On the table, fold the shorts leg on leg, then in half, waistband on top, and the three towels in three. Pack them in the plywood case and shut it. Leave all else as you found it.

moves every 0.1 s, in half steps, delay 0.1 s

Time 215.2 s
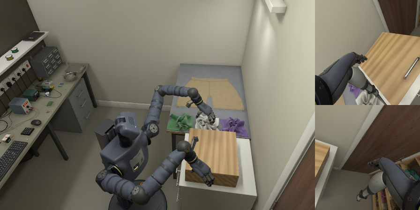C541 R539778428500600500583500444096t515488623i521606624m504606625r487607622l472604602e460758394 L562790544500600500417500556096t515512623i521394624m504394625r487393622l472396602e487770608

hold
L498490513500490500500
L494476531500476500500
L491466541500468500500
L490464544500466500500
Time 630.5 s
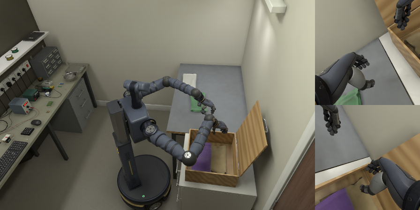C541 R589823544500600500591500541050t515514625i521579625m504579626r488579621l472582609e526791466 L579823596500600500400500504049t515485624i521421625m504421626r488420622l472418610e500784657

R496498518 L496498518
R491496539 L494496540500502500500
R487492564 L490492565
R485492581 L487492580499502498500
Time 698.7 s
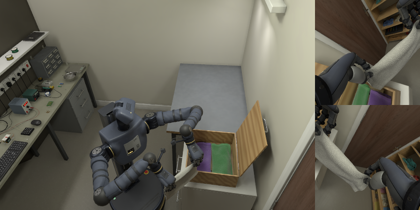C541 R502800432504600496585495448001t513537624i522550625m510555628r487547621l472549609e420778402 L539801469504600496446505584002t519461624i522444627m509445628r487453622l473451609e548781568

B515502576
R500500500 B514502571
B513502567
B511502563
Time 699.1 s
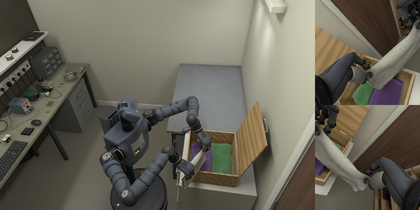C541 R528801450504600497595495469001t513537624i522550625m510555628r487547621l472549609e453778403 L555801495505600497428505570002t518461624i522444627m509445628r487453622l473451609e542781592

B510502559
B510501554
L499500498 B509501549
R499500498 B508501543
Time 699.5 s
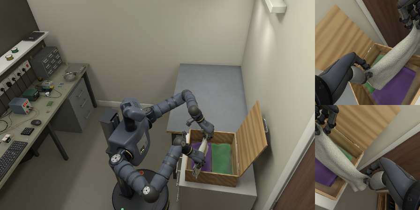C541 R542800466505600498599495484001t513537624i522550625m510555628r487547621l472549609e472778406 L562800514505600498418505558002t518461624i522444627m509445628r487452622l473451609e535781606

B507501537
B505501530
B504501524
R498500496 B503501518
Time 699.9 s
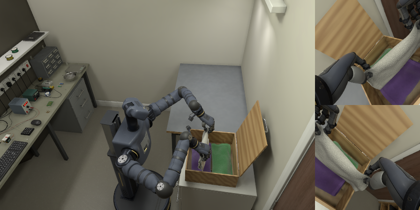C541 R552801479505600498600495496001t513537624i522551626m510555628r487547621l472549609e490778412 L566801530505600499412505547002t517461624i522444627m509444628r487452622l473451609e528781618

R498500496 L498498496 B501501510
hold
hold
hold
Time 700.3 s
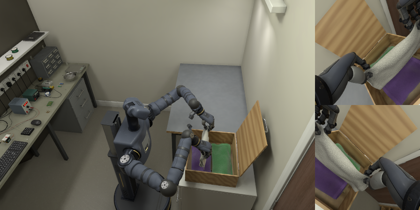C541 R553801482505600499600495498001t513537624i522551626m510555628r487547621l472549609e492778413 L566801532505600499411505545002t517461624i522444627m509444628r487452622l473451609e527781619

L501500502
R500500500500502500500 L501502502500502500500
hold
L500498500500500500500
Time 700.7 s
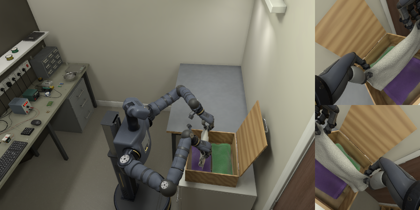C541 R553801482505600499600495497001t513537624i522551626m510555628r487547621l472549609e492778413 L566801533505600499411505546002t517461624i522444627m509444628r487452622l473451609e526781619

L500498500
hold
hold
B500500500
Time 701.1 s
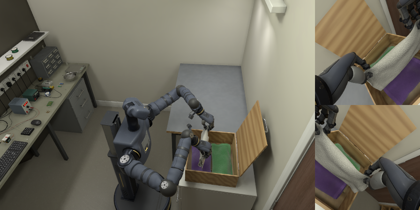C541 R553801482505600499600495497001t513537624i522551626m510555628r487547621l472549609e493778413 L566800533505600499411505546002t517461624i522444627m509444628r487452622l473451609e526781619

hold
hold
hold
hold
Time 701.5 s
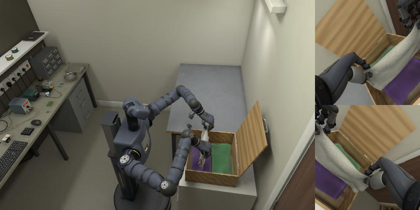C541 R553801482505600499600495497001t513537624i522551626m510555628r487547621l472549609e493778413 L566800533505600499411505546002t517461624i522444627m509444628r487452622l473451609e526781619

hold
hold
hold
hold
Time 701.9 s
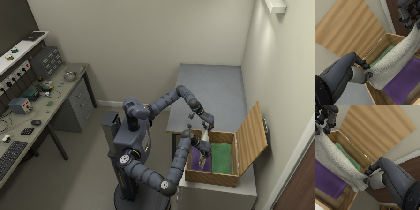C541 R553801482505600499600495497001t513537624i522551626m510555628r487547621l472549609e493778413 L566801533505600499411505546002t517461624i522444627m509444628r487452622l473451609e526781619

hold
hold
hold
hold
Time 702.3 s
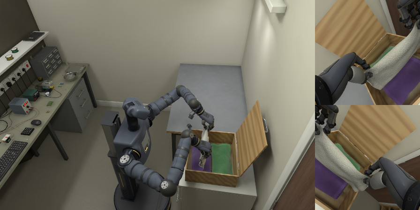C541 R553801482505600499600495497001t513537624i522551626m510555628r487547621l472549609e493778413 L566801533505600499411505546002t517461624i522444627m509444628r487452622l473451609e526781619

hold
R505508504501500502500 L503508505501498502500
R510520510502498504500 L504520511
R516534516500496504500 L508534519501496506500
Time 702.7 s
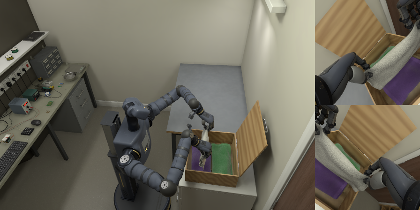C541 R553802482504600499600496497001t513537624i522551626m510555628r487547621l472549609e493779414 L566802533505600499411505545002t517462624i522444627m509444628r487452622l473451609e526782620

R520542521501496506500 L510542522502494508500
R519546519501498506500 L510546522502494508500
R515548515502496508500 L508548519501494506500
R510548510502496508500 L504548511502494508500
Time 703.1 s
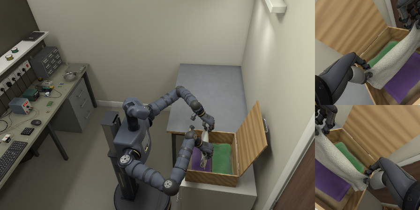C541 R557811487499600500600501500001t513537624i522551626m510555628r487547621l472549609e497784417 L568811538500600500409499542002t517462624i522444627m509444628r487452622l473451609e525787623

R506548506502498508500 L504548507502494508500
R504548503502500508500 L502550504501496511500
R503550501503500510500 L501550502501500511500
R501552502504498511500e502520499 L501550502503500510500e502512499
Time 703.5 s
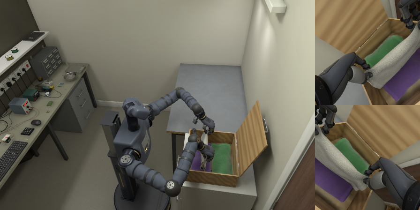C541 R558820488494600501600506501001t513537624i522550625m510555628r487547621l472549609e498788418 L568820539494600501408494539002t517462624i522444627m509445628r487452622l473451609e525790623

R498550501503498510500 L501550502503500510500t503462479e502510499
R500540500502500508500 L500540500501500511500
R500530500501500506500 L500530500
R498516501 L501516502502500504500
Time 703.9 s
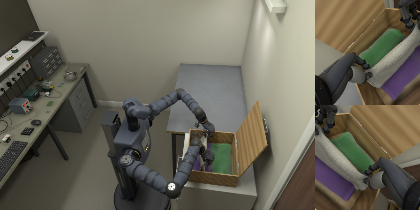C541 R558831488486599503599514502001t513537624i522550625m510555628r487547621l472549609e499793418 L568831540486599503409486539002t517462624i522445627m509445627r487452622l473451609e525793623

hold
hold
hold
hold
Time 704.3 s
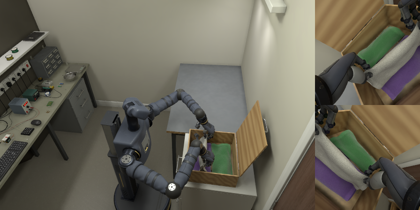C541 R558833488485599503599515502001t513537624i522550625m510555628r487547621l472549609e499794418 L568833540485599503409484539002t517462624i522445627m509445627r487452622l473451609e525794623

L500500500
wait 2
R504506498500500504500 L502508499499500503500
R506516499501500506500 L506516499500500504500
R511526499502500508500 L512524498502500508500
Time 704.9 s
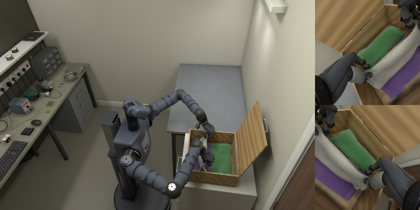C541 R559834488483598503599517502001t513537624i522550625m510555628r487547621l472549609e499795418 L569834540483599503410483539002t517462624i522445627m509445627r487452622l473451609e526794623

R516528496502500508500 L516528496503500510500
R522526495502500508500 L522526495502498508500
R528522494501500506500 L528522494501500506500
R531520494501500506500 L531520494501500506500
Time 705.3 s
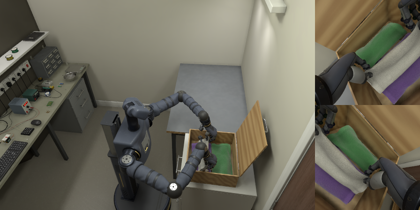C541 R562839487478597505597522502001t513537624i522550625m510555627r487547621l472549609e500797420 L573839539478597505410478539002t517462624i522445627m509445627r487452622l473451609e528796620

R531520494501500506500 L531520494501500506500
R530520493 L530520493
R527520492 L528520494
R527522495 L527522495
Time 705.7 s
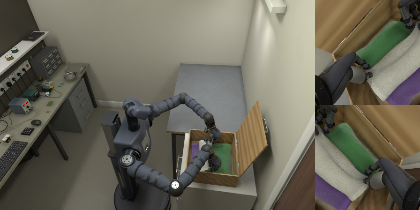C541 R570844486474596505597526502001t513537624i522550625m510555627r487547621l472549609e503800424 L580844537474596505412474539002t517462624i522445627m509445627r487452622l473451609e531798615

R527522495 L525522496
R527524495499500498500 L525524496
R522524495 L524524494501500497500
R518520495501500497500 L519520497500500496500
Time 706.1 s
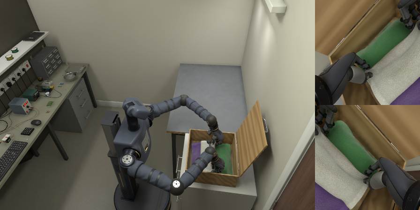C541 R575850485475597505597525502001t513537624i522550625m510555627r487547621l472549609e504803427 L586850536475597505411475539002t517462624i522445627m509445627r487452622l473451609e532801611

R512514498500500496500 L512514498
R506508499
L502502499
L500500500
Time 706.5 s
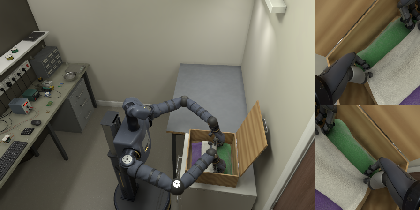C541 R577852484476597504597524502001t513537624i522550625m510555627r487547621l472549609e505804427 L587851536476597505411476539002t517462624i522445627m509445627r487452622l473451609e533802611

hold
Lm496515492
R500498500501500497500t505527488i498489495m495490494r499507502l498507501 L500498500499500498500t501473487i498515493m496509495r499493501l498494501
R502496499499500494500t503501498i499511500m495508498r499521502l497518502 L502498499499500494500t499500498i500491500m496492498r499482502l497481502e498490505
R504496498499500494500t502478501i500523500m497523499r499527501l500530501e497492495 L504498498498500492500t498523501i500478499m498480499r499472501l498473501e498492508
